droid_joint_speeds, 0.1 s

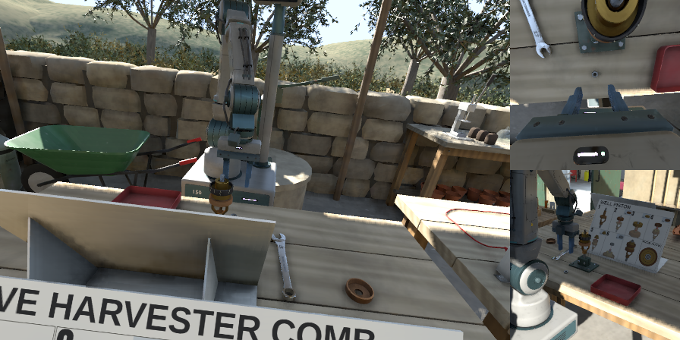R joints 7 -1 25 133 1 48 15, 361 101 120, 1 0 -100, 5 -100 0, 48. Torso joints 455. Base. Camera 1022 183 442, -92 -5 -39, -10 99 10

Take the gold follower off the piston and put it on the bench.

[0.03, -0.23, -0.11, -0.47, 0.09, 0.69, -0.17, 0.56, 0.000, 0.000, 0.000, 0.00]
